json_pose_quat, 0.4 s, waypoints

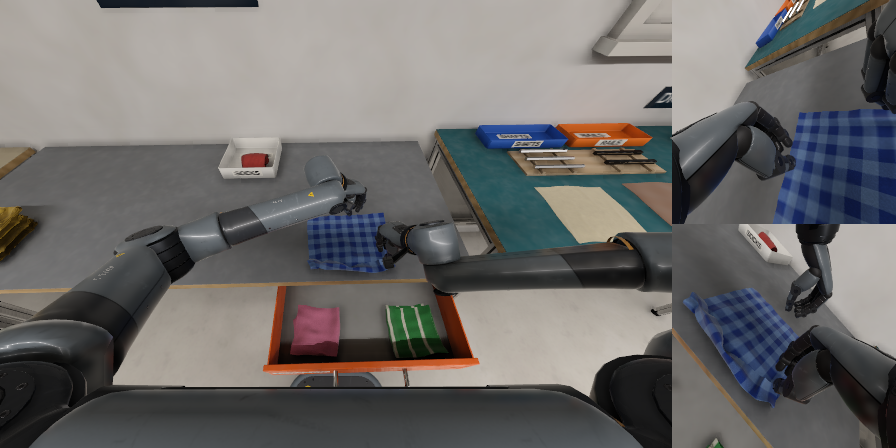R 451 -140 876, 0 -1 -100, 95 31 -1, 11, tips 17 34 123, 25 60 125, 6 63 125, -14 60 121. L 601 -55 884, 1 0 -100, -70 72 -1, 13, tips 17 -32 123, 25 -60 125, 6 -62 124, -14 -61 121. Base. Head 0 52. Camera 125 0 1419, 62 0 -79, 0 -100 0
{"right": {"position": [0.451, -0.140, 0.876], "rotation": [0.001, 0.589, 0.808, -0.004], "gripper": 0.011, "thumb": [0.017, 0.034, 0.123], "index": [0.025, 0.060, 0.125], "middle": [0.006, 0.063, 0.125], "ring": [-0.014, 0.060, 0.121]}, "left": {"position": [0.601, -0.055, 0.884], "rotation": [0.004, -0.376, 0.927, -0.003], "gripper": 0.013, "thumb": [0.017, -0.032, 0.123], "index": [0.025, -0.060, 0.125], "middle": [0.006, -0.062, 0.124], "ring": [-0.014, -0.061, 0.121]}, "base": [0.000, 0.000, 0.000], "head": [-0.002, 0.908]}

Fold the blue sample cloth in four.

{"right": {"position": [0.469, -0.134, 0.875], "rotation": [-0.001, 0.619, 0.786, -0.004], "gripper": 0.003, "thumb": [0.018, 0.041, 0.121], "index": [0.025, 0.057, 0.123], "middle": [0.006, 0.060, 0.123]}, "left": {"position": [0.566, 0.006, 0.883], "rotation": [0.003, -0.495, 0.869, 0.001], "gripper": 0.000, "thumb": [0.018, -0.044, 0.120], "index": [0.025, -0.053, 0.122], "middle": [0.006, -0.058, 0.123]}, "base": [0.000, 0.000, 0.001], "head": [0.000, 0.908]}
